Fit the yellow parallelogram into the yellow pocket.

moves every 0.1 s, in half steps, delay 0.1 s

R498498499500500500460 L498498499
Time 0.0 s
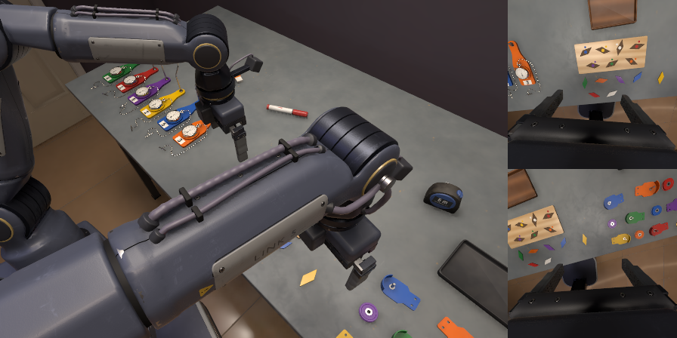C553 R518614297500600500553500415110e455544251 L476623365500600500553500415110e400548355

R495514504500502500460 L494498503
R493538512500504500460 L488498509
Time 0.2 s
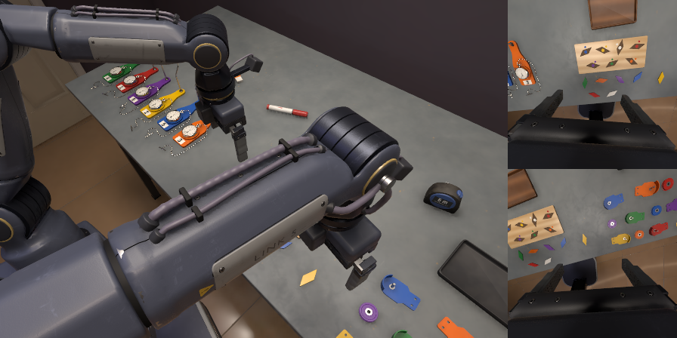C553 R518614297500600500553500415110e455544251 L476623365500600500553500415110e400548355

R491564520500506500500 L478496520
R490586522500508500460 L466496529
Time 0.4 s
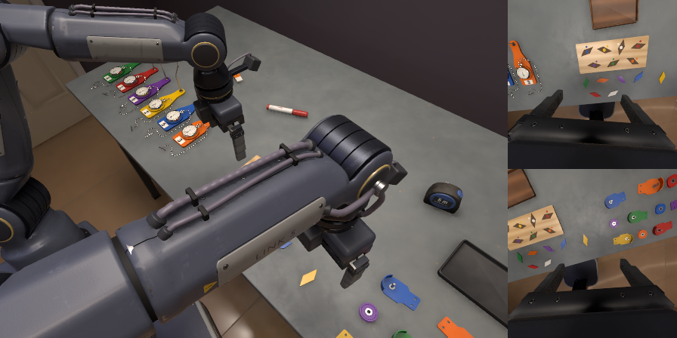C553 R518619299500600500552500414096e456544252 L475623366500600500553500415110e399548356

R490598522501508498460 L456494540
R490602518501506498460 L450492546
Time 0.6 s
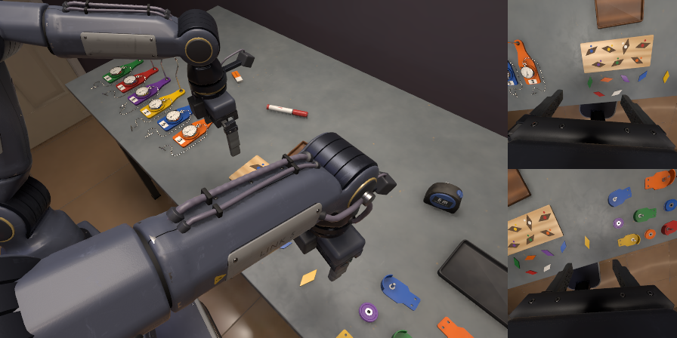C553 R517629302500600500549500413067e457545255 L471622370500600500553500415110e397547357

R492602514500506500474 L447492548
R493602512500508500500 L445494547
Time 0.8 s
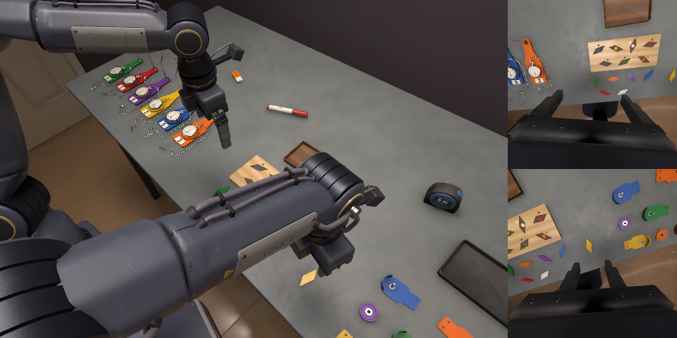C553 R516640303500600500547500412039e459547258 L466622375500600500553500415110e392546358

R494600511501508498500 L449494543
R495598509501506498500 L453494541
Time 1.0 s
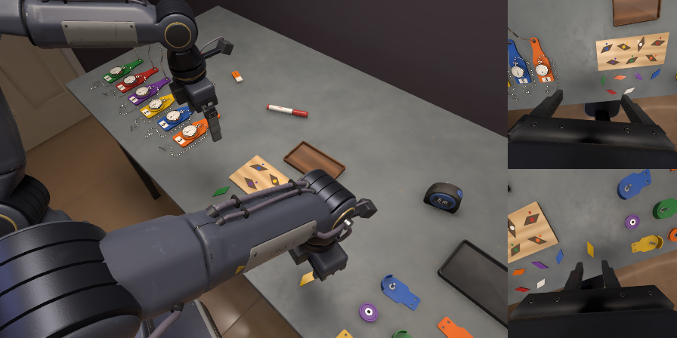C553 R516651305500600500544500410034e462550263 L461621380500600500553500415110e388545359

R497584505500508500500 L464494533
R496564503500508500500 L474496522
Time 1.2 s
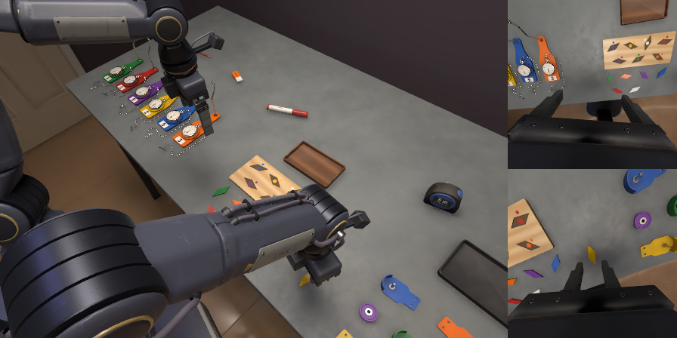C553 R515661306500600500542500409034e466553267 L456621384500600500553500415110e384544360

R498538499 L485498510
L492498502
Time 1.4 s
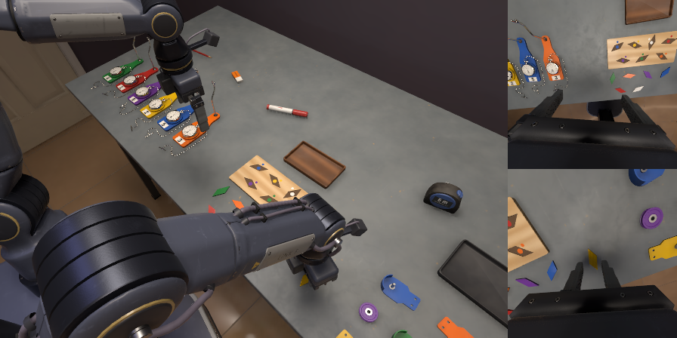C553 R515667306500600499540499408034e468556270 L454621386500600500553500415110e383544360

hold
hold
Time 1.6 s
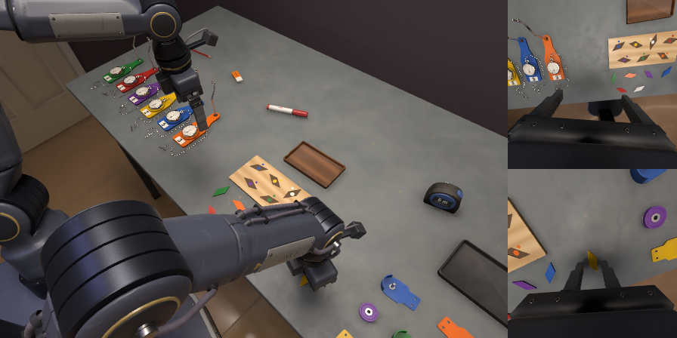C553 R515668306500600500540500408034e469557271 L454621386500600500553500415110e382544360

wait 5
R498498499500502500494
R499502497
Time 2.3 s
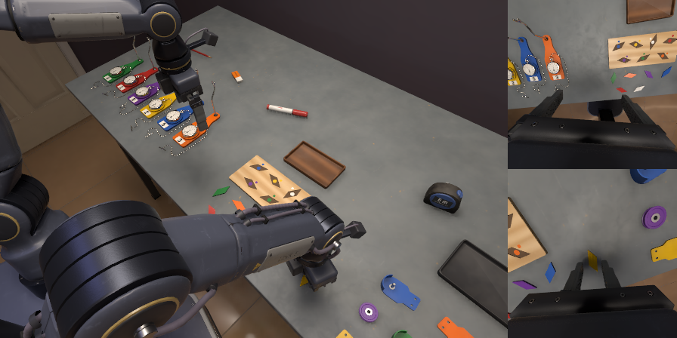C553 R515668306500600500540500408034e469556271 L454620386500600500553500415110e382544360

R499508497502502501500
R499512497
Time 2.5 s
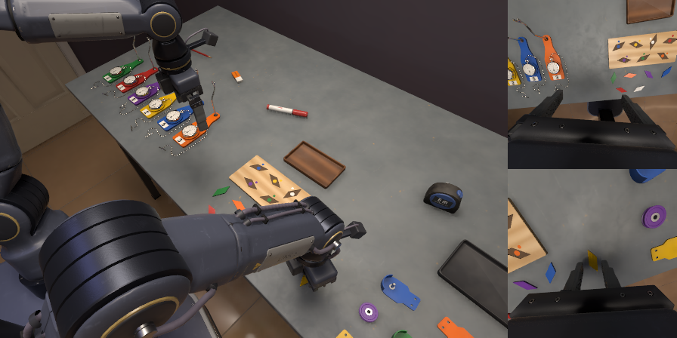C553 R515668306500600500539500408034e469557271 L454620386500600500553500415110e382544360

R499512497
R498510499 L496498498
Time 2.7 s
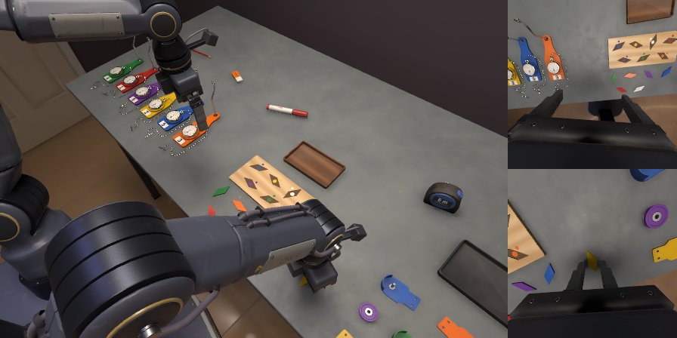C553 R515669306500600500539500408028e469557271 L454620386500600500553500415110e382544360

R498510499
R498508499
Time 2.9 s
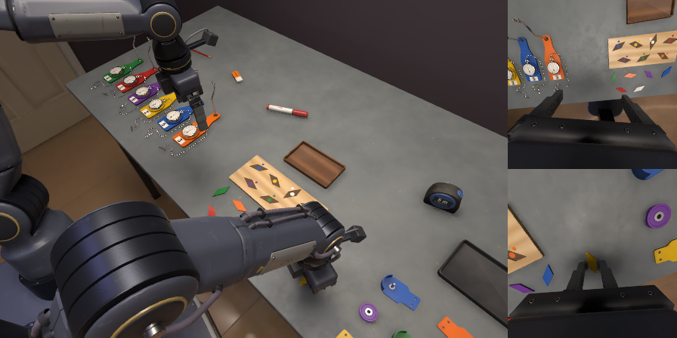C553 R515670306500600500539500408028e470558271 L454620386500600500553500415110e382544360

R498508499
R500508500
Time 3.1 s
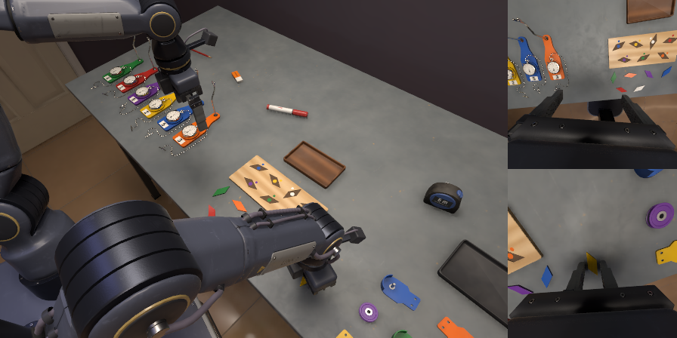C553 R515672306500600500539500408028e470558271 L454620386500600500553500415110e382544360

R500508500
R498498499
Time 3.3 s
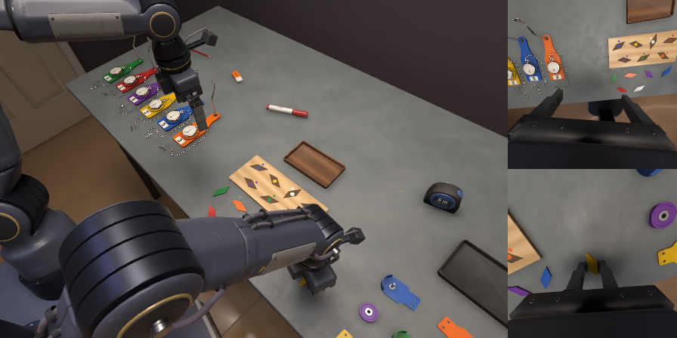C553 R515672306499600500539500408028e471559272 L454620386500600500553500415110e382544360

hold
hold
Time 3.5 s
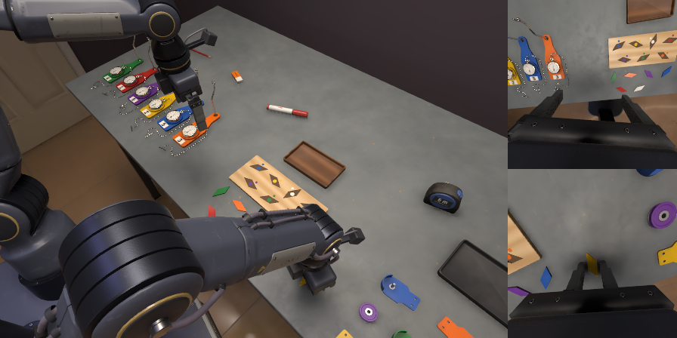C553 R515672306500600500539500408028e471559272 L454620386500600500553500415110e382544360

hold
hold
hold
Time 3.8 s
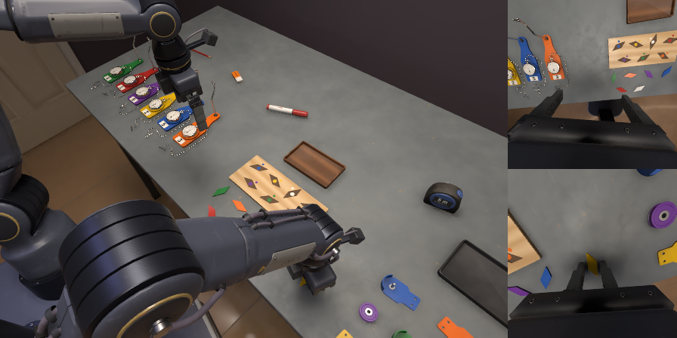C553 R515672306500600500539500408028e471558272 L454620386500600500553500415110e382544360

R501498498
R501496498
hold
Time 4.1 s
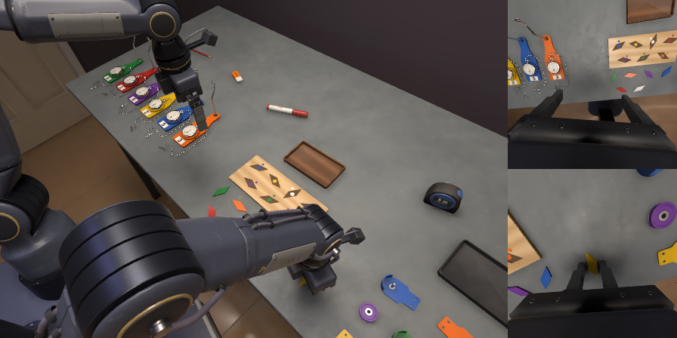C553 R515672306500600500539500408028e471558272 L454620386500600500553500415110e382544360

hold
hold
R498498499500500500481
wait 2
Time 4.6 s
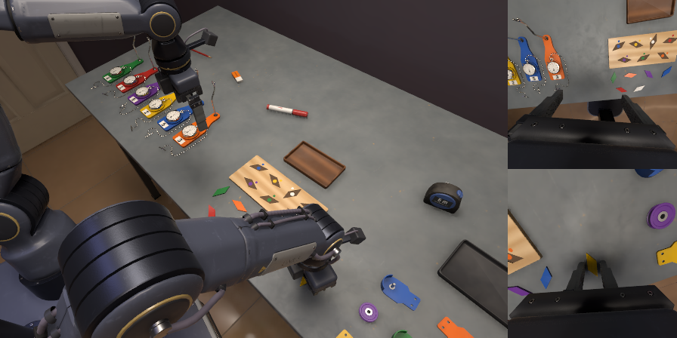C553 R515672306500600500539500408028e471558272 L454620386500600500553500415110e382544360

hold
hold
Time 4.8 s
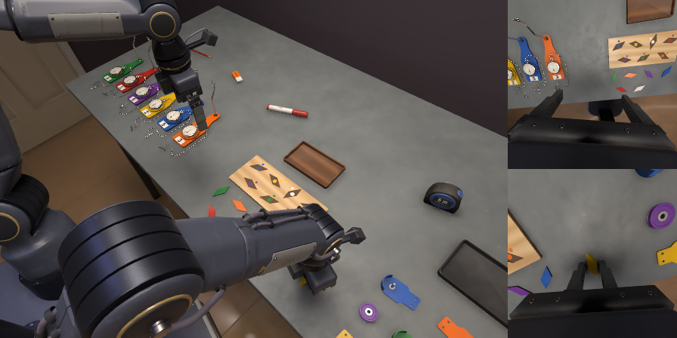C553 R515672306500600500539500408020e471558272 L454620386500600500553500415110e382544360

hold
R498490504
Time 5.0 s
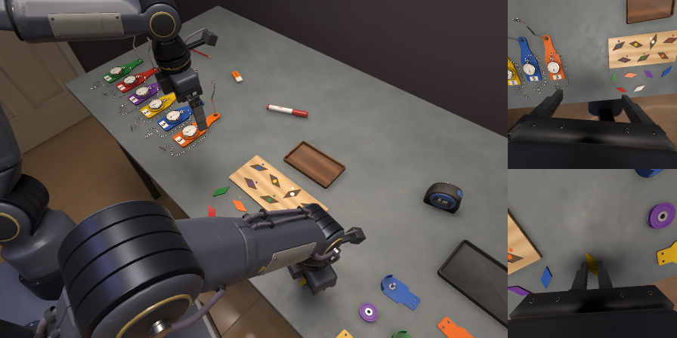C553 R515672306500600500539500408017e471558272 L454620386500600500553500415110e382544360

R495474509501500498493
R491462525501492498500
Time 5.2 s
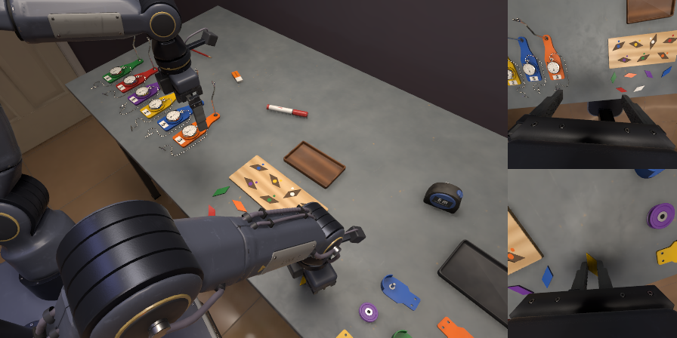C553 R515671306500600500539500408017e470558272 L454620386500600500553500415110e382544360

R487458545500478500500
R484464564500466500500
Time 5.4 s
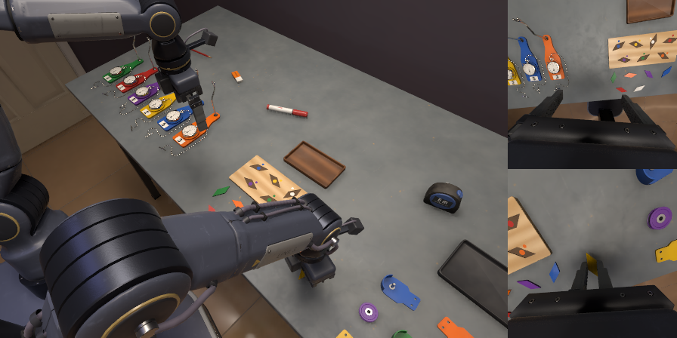C553 R514667309500600501542501409017e469557271 L454620386500600500553500415110e382544360

R483472570498462499500
R481480574500462500500
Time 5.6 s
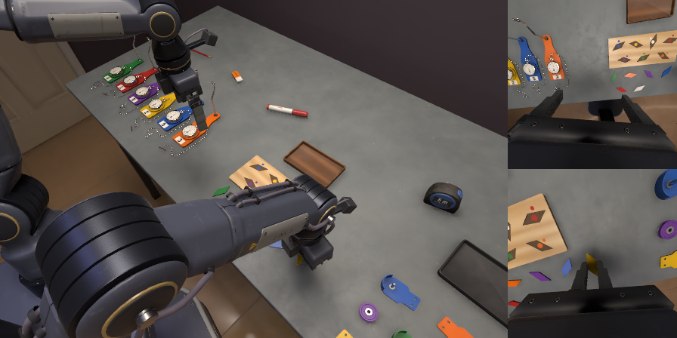C553 R513663316500600500553500416017e468557273 L454620386500600500553500415110e382544360

R481484574500462500500
R481488574500462500500
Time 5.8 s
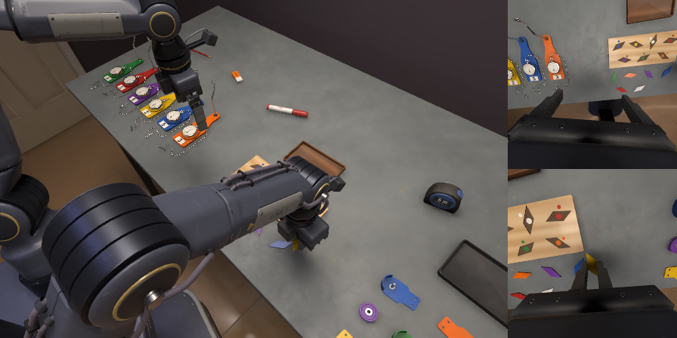C553 R511661324500600500565500424017e467558276 L454620386500600500553500415110e382544360

R480492575500462500500
R480494575500462500500
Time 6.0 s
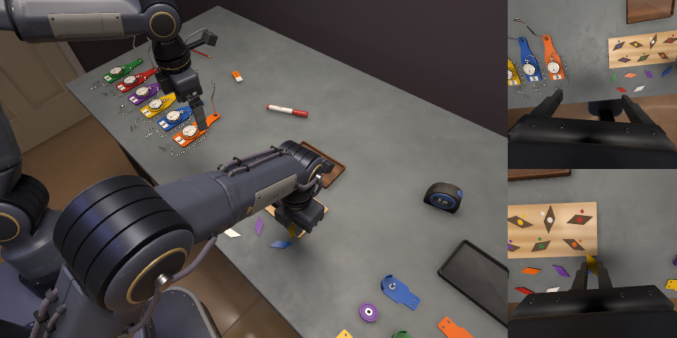C553 R509660332500600500575500434017e467560279 L454620386500600500553500415110e382544360

R482496572501462498500
R481498574501462498500
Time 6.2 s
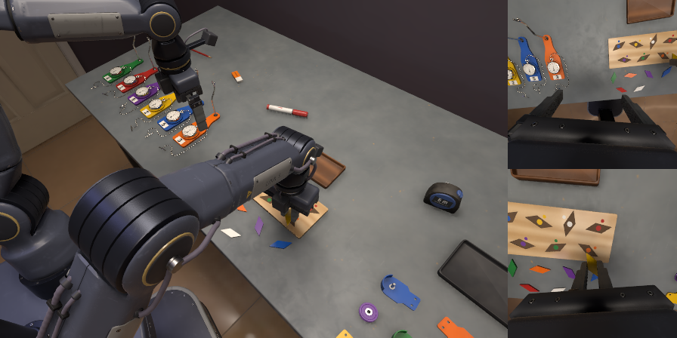C553 R507660340500600499583500444017e467562283 L454620386500600500553500415110e382544360

R480500575500462500500
R481502576500462500500
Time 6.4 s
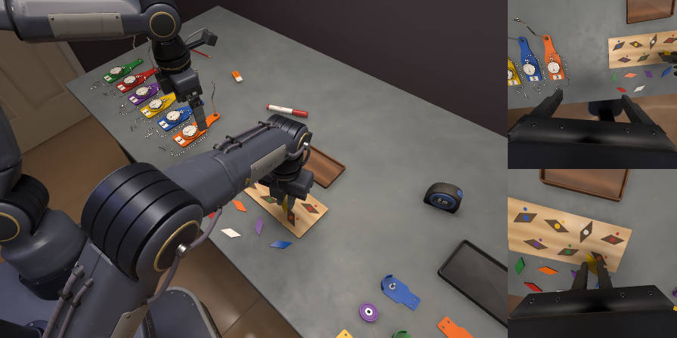C553 R505660348500600499590499457017e467565287 L454620386500600500553500415110e382544360

R482504575502464501500
R481506574502464501500
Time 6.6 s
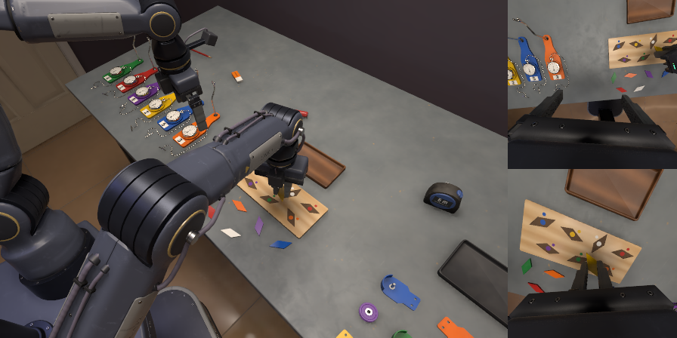C553 R504660356500600499595500469017e467570292 L454620386500600500553500415110e382544360

R481506574501462498500
R482508572501462498500
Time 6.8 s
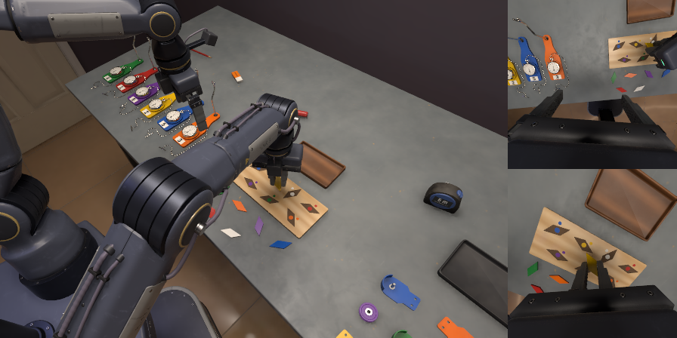C553 R502661364500600500598500482017e467575297 L454620386500600500553500415110e382544360

R480510571501462498500
R484512559500462500500
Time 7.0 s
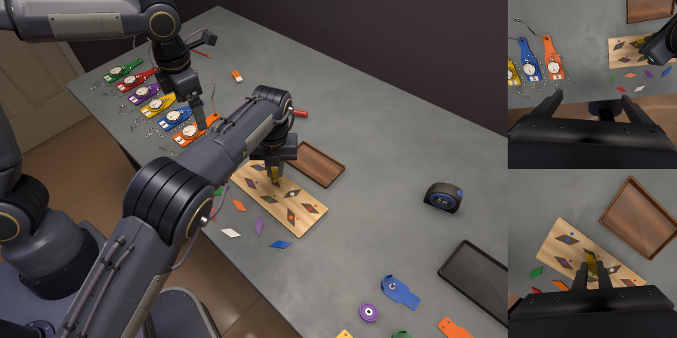C553 R500662372500600500600500496017e466581302 L454620386500600500553500415110e382544360

R488510543500462500500
R492508527502470501500
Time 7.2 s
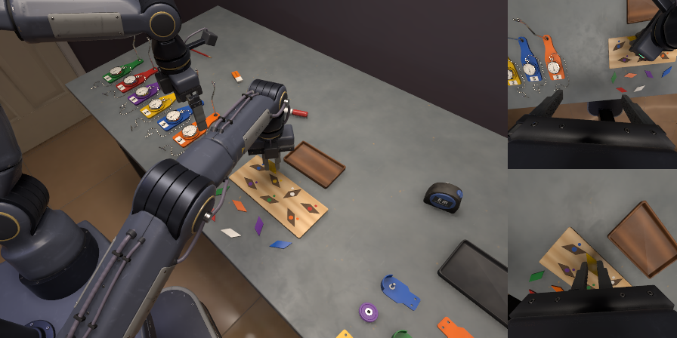C553 R498663378500600499600500509017e465588307 L454620387500600500553500415110e382544360

hold
hold
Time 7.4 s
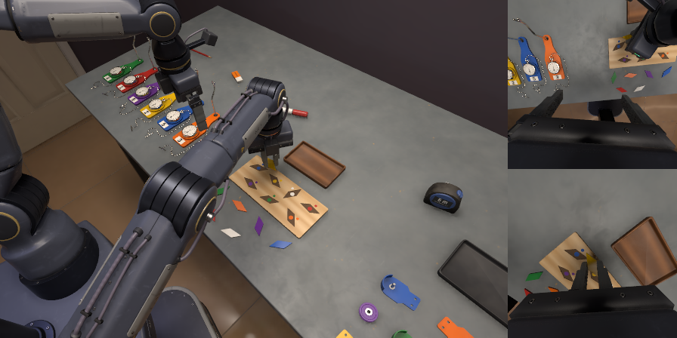C553 R498664381500600500598500519017e465593310 L454620387500600500553500415110e382544360

hold
hold
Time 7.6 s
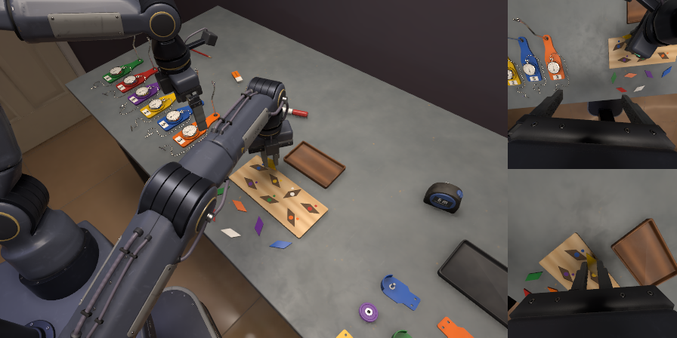C553 R498664380500600500598500519017e465593310 L454620386500600500553500415110e382544360

R504506480505500503500
R508514459510498507500
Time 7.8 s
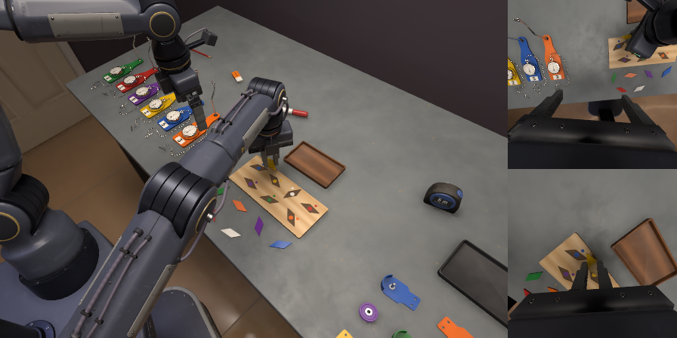C553 R498664380500600500598500519017e465593310 L454620387500600500553500415110e382544360

R508516452513498509500
R504516459513500509500
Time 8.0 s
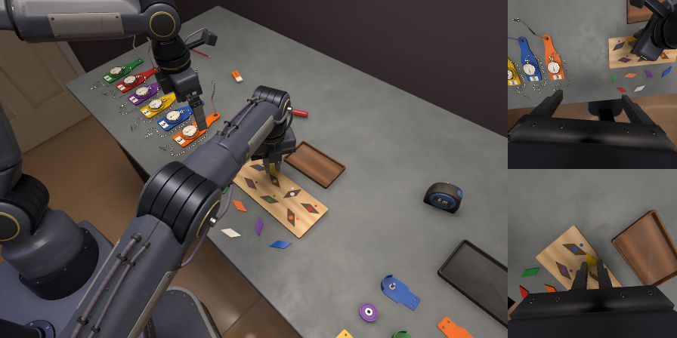C553 R499666376497600504598502520017e467588306 L454620387500600500553500415110e382544360

R503516474
R502512488
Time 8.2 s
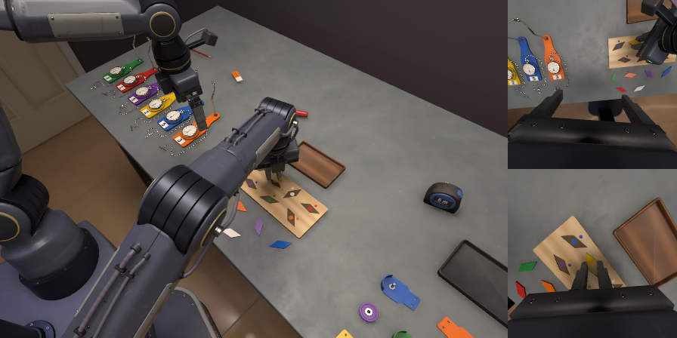C553 R499668372494599509598504520017e471584301 L454620386500600500553500415110e382544360

R501508494
R503502495
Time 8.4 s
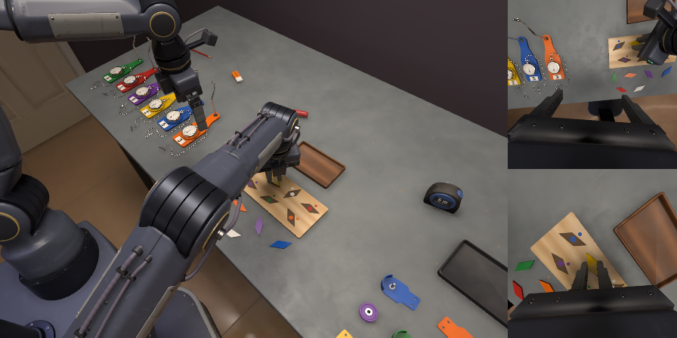C553 R500670371494599509598504520017e472583299 L454620386500600500553500415110e382544360

R503500495
R502498492
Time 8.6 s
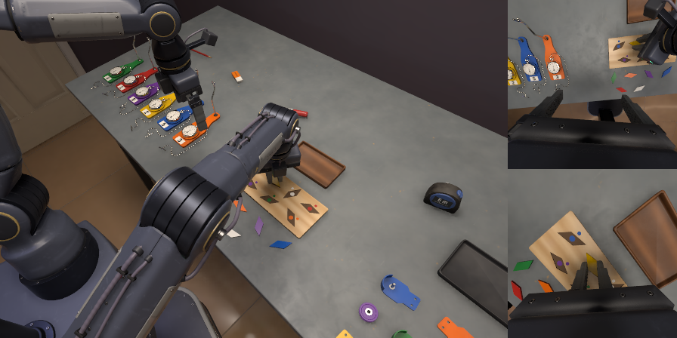C553 R500670371494599509598504520017e472583299 L454620386500600500553500415110e382544360

R501500494496498495500
R500502496489498492500
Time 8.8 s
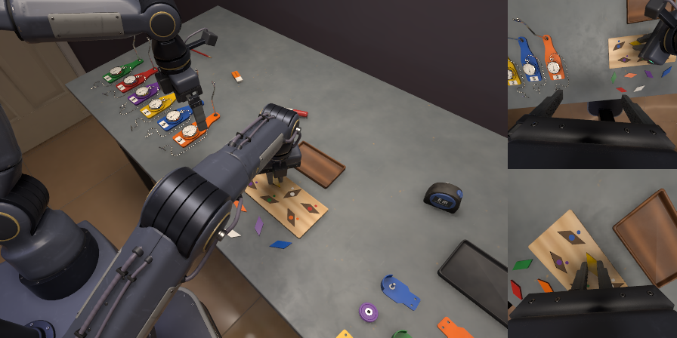C553 R500670370494599509598504520017e472583299 L454620386500600500553500415110e382544360

R499502497487500491500
R499502497489500492500
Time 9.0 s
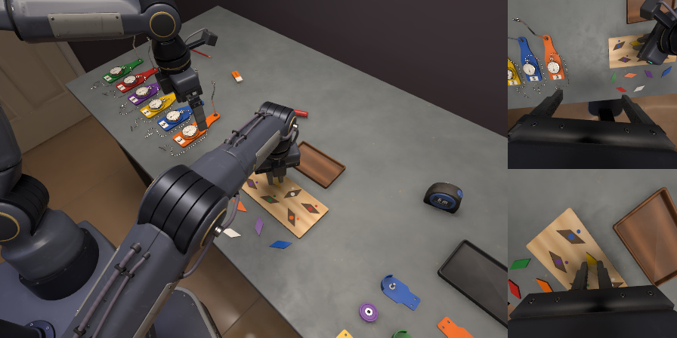C553 R500670370497600504598502521017e471584301 L454620386500600500553500415110e382544360

R502500496494500494500
R499500497
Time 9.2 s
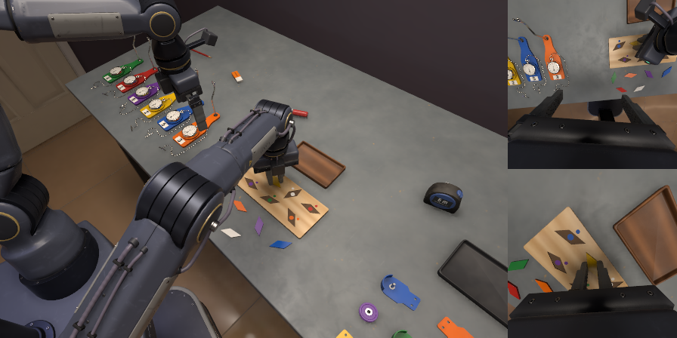C553 R500670370500600500598500520017e469585303 L454620386500600500553500415110e382544360

hold
hold
hold
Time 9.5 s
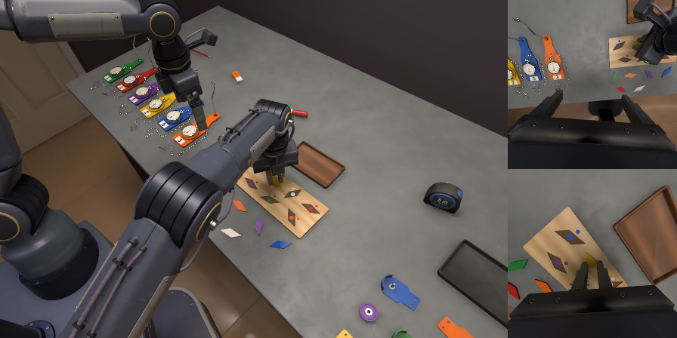C553 R500670370501600500598499520017e469585303 L454620386500600500553500415110e382544360

R499500497500500500510
R499500497500500500504
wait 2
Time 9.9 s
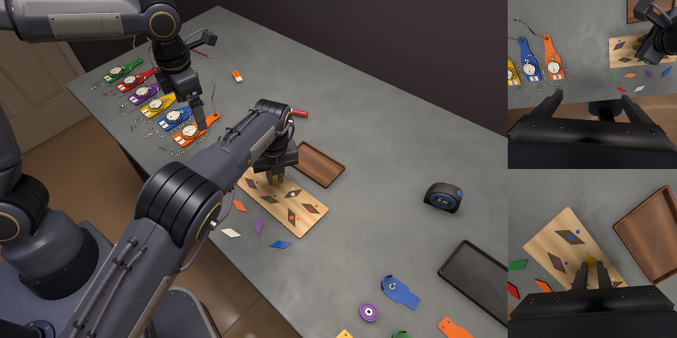C553 R500670370500600500598500520020e469585303 L454620386500600500553500415110e382544360

R499496497
R499484497
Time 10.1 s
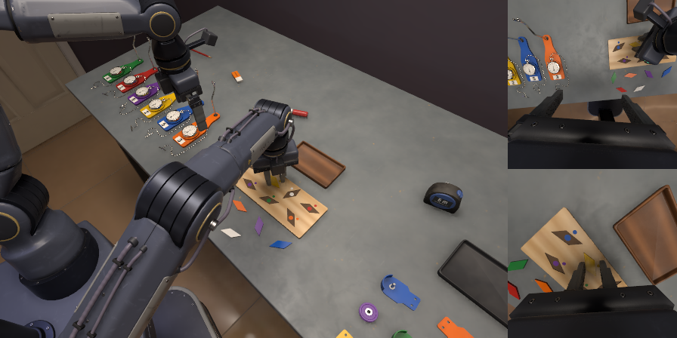C553 R500670370500600500598500520023e469585303 L454620386500600500553500415110e382544360

R501464498500500500515
R500440500
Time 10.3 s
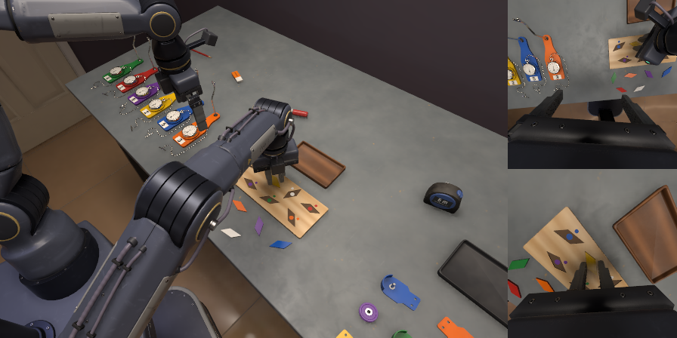C553 R500669370500600500598500520021e468585303 L454621387500600500553500415110e382544360

R498422499500500500524
R496418498
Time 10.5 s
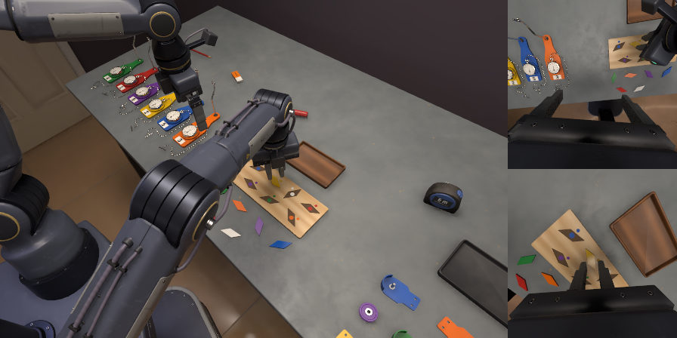C553 R501662370500600500598500520026e468583302 L454620386500600500553500415110e382544360

R499422497
R499438497
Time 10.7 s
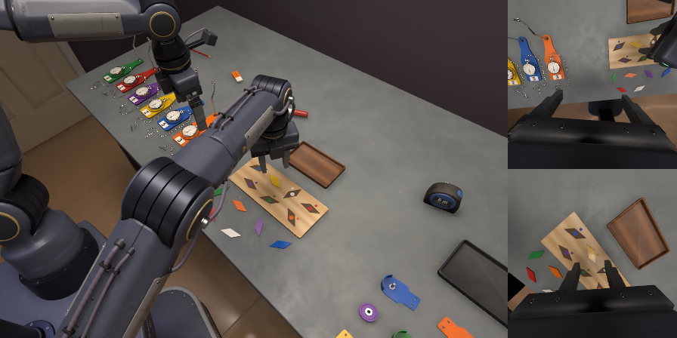C553 R500653370500600500598500520045e467580301 L454620386500600500553500415110e382544360

R499456497
R499474497
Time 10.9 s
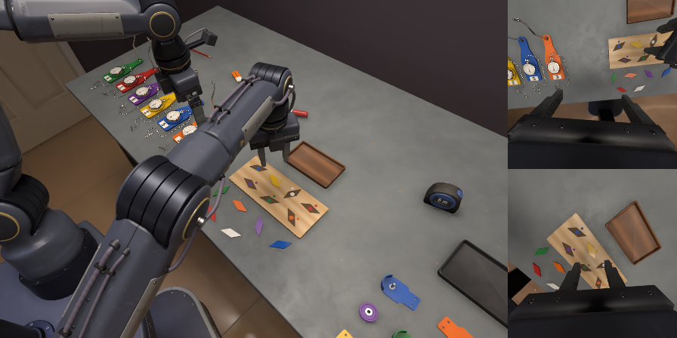C553 R500648370500600500598500520045e466578300 L454620386500600500553500415110e382544360

R499490497
hold
